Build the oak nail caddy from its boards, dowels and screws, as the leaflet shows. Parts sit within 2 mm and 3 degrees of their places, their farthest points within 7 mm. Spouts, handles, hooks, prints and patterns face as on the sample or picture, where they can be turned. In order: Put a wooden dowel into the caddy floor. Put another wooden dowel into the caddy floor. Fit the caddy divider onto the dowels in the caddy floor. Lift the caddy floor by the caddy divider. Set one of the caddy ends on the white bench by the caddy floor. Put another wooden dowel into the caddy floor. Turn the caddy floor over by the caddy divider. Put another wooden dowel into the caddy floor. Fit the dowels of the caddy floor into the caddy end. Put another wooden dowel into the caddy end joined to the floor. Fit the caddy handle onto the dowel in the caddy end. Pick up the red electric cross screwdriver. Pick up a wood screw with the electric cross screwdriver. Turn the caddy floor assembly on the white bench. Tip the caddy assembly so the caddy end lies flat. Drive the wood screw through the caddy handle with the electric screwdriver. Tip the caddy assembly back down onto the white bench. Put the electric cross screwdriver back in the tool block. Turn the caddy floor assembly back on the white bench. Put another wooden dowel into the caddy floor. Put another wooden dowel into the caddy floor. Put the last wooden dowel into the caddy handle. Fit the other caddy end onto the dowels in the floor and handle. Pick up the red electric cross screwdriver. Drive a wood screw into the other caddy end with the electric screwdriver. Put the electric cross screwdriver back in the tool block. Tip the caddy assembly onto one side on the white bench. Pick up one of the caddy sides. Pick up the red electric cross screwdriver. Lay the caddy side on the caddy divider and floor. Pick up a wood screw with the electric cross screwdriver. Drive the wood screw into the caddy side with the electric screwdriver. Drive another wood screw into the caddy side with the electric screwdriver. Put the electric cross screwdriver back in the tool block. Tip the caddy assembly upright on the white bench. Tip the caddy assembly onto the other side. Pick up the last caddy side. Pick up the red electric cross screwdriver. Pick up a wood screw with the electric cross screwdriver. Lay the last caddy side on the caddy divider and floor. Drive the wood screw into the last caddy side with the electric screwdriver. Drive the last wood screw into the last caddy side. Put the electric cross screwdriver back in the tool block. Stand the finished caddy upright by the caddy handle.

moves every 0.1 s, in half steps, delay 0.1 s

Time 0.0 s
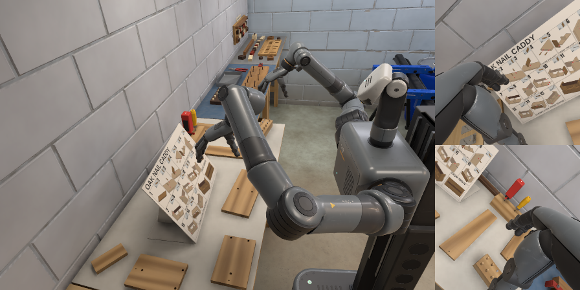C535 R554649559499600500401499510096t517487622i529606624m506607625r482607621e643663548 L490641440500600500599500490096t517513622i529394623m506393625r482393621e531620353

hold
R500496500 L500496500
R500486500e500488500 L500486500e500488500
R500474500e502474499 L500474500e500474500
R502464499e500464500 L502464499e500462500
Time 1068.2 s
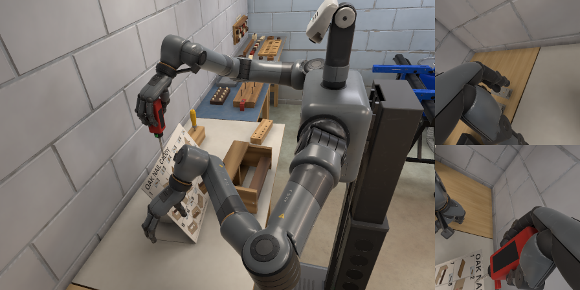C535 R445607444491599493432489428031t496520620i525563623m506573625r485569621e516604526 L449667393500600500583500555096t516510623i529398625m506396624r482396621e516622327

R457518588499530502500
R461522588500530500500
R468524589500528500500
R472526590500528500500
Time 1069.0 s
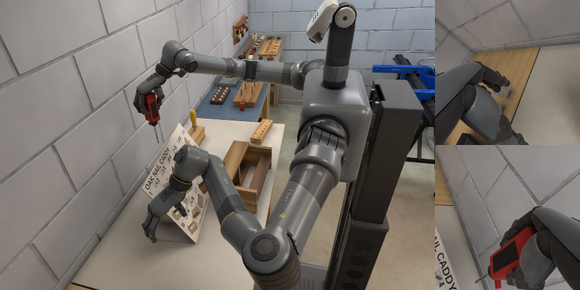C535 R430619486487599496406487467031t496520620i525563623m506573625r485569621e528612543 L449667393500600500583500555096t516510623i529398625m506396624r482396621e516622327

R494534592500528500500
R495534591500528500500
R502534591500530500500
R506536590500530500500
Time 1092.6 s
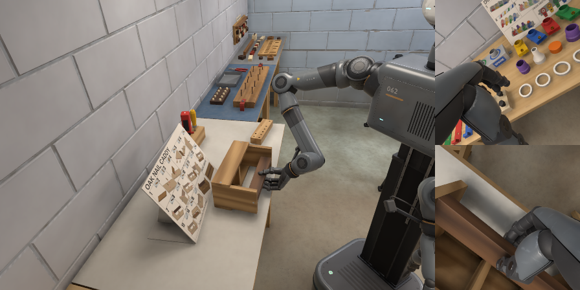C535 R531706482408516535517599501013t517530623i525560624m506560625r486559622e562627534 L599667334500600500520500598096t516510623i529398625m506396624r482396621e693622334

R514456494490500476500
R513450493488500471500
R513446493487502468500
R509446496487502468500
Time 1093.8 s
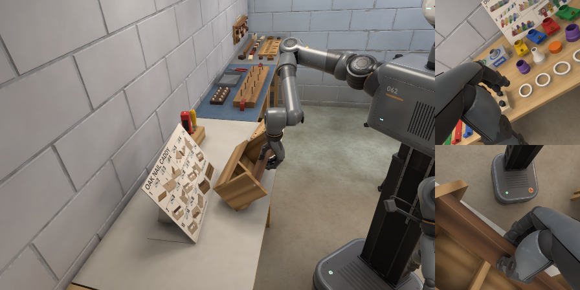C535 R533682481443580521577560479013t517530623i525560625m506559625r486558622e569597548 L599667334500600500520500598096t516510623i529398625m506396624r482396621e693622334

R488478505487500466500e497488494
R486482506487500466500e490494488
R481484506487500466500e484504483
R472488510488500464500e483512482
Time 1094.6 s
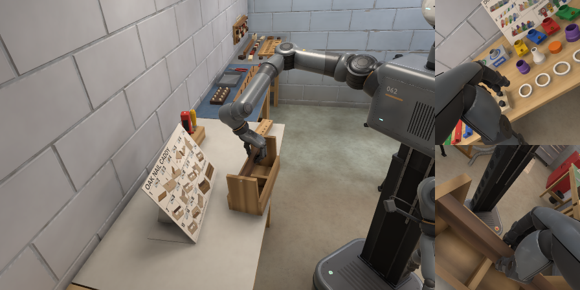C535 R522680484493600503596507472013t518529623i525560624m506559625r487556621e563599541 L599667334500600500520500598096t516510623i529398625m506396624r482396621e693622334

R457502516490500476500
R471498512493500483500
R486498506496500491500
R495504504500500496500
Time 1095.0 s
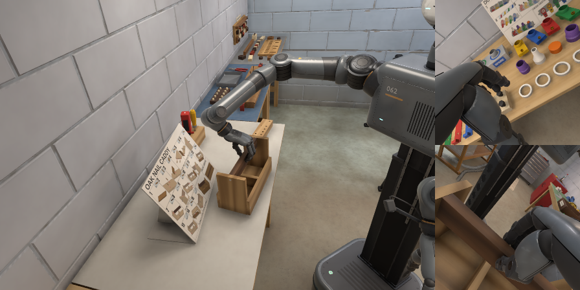C535 R514680487510599496595489472013t518530623i525561625m506559625r487556621e557606532 L599667334500600500520500598096t516510623i529398625m506396624r482396621e693622334

R498506504t506546473i498470484
R495506504
hold
hold
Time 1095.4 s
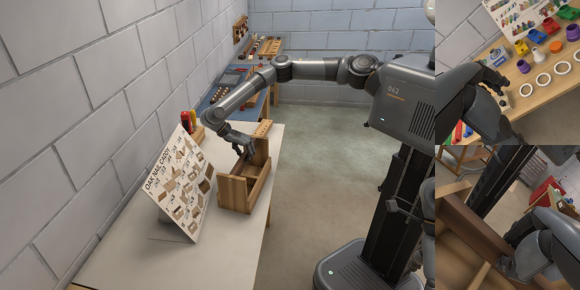C535 R514681487511599496595488473013t518531623i525561625m506559625r487556621e557608530 L600667334500600500520500598096t516510623i529398625m506396624r482396621e693622334

hold
R499514502t502526490i499484493m500492496r500495498
R499512502t500501500i500499500m500499500r500499500
R497506501t500499500i500501500m500501500r500501500
R496500503500502500500t500498500
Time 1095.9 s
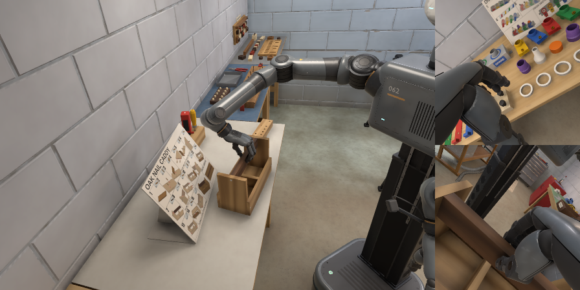C535 R514681487511599495596488473015t518530623i525564625m506561626r486558621e557608530 L600667334499600500520500598096t516510623i529398625m506396624r482396621e693622334

R497498501t500498499i500500499m500501499r500501499
R497496501t500497500i500500499m500501499r500501499
Rt499493501i501506499m500508499r499510499
R499498502t499489501i501512499m500514498r499516499
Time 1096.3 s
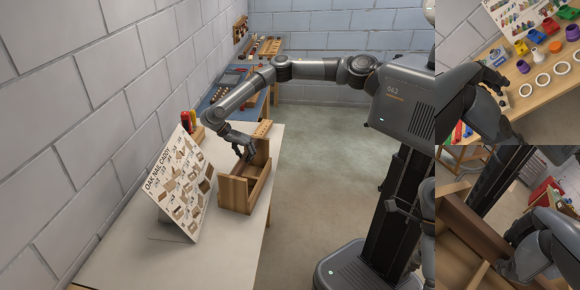C535 R514680487511599495595488472023t518527623i525568625m506565625r486563621e557608530 L600667334500600500520500598096t516510623i529398625m506396624r482396621e693622334

R499492502t499489501i501514499m500515499r499515499
R498482504i501507500m500508500r499509500
R496464503t500497500i500501500
R497448501m500499500
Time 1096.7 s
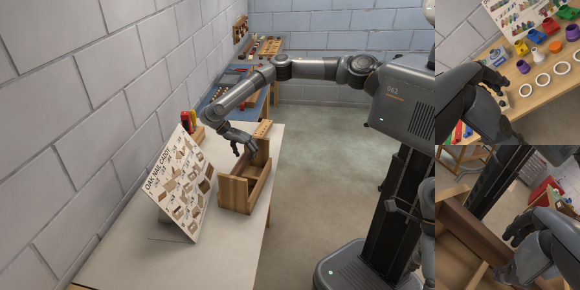C535 R513676487511599495595488472046t517516624i526579624m506578624r485577620e557606531 L599667334500600500520500598096t516510623i529398625m506396624r482396621e693622334

R497430501i500498500e502468505
R497418501m500499500
R497416501
R500426500
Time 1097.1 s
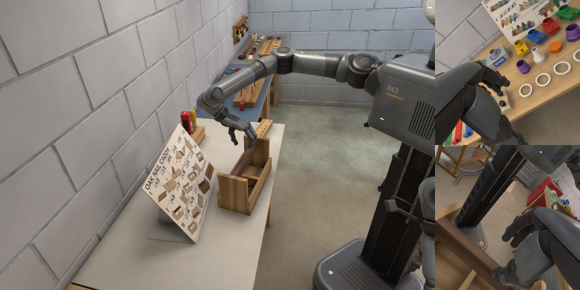C535 R513661487511599495595488472044t517516623i526577624m506577624r485578621e558600532 L599667334500600500520500598096t516510623i529398625m506396624r482396621e693621334

R500444500
R501468498
R498486499
R500496500
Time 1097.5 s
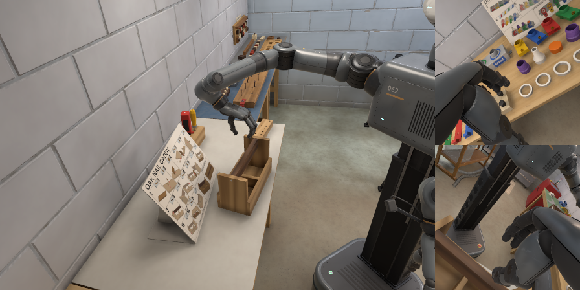C535 R513650487511599495595488472044t517516623i526577624m506577624r485578621e559596533 L599667334500600500520500598096t516510623i529398625m506396624r482396621e693622334

hold
hold
hold
hold
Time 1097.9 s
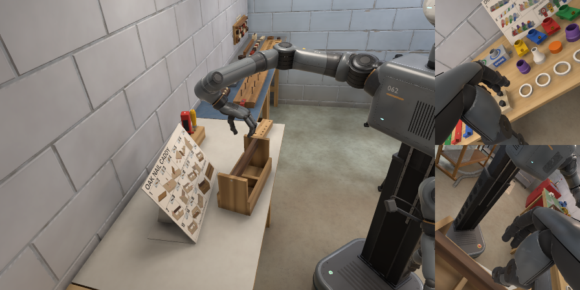C535 R513650487511599495595488472044t517516623i526577624m506577624r485578621e559596533 L599667334500600500520500598096t516510623i529398625m506396624r482396621e693622334

hold
hold
hold
hold
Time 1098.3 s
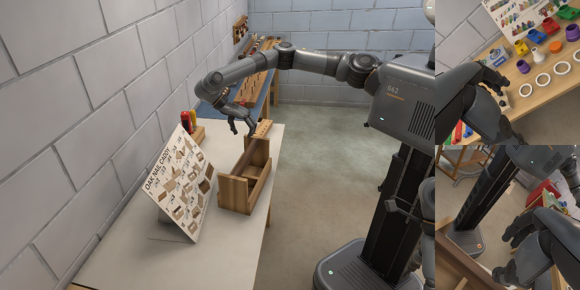C535 R513651487511599495595488472044t517516623i526577624m506577624r485578621e559596533 L599667334500600500520500598096t516510623i529398625m506396624r482396621e693622334

done
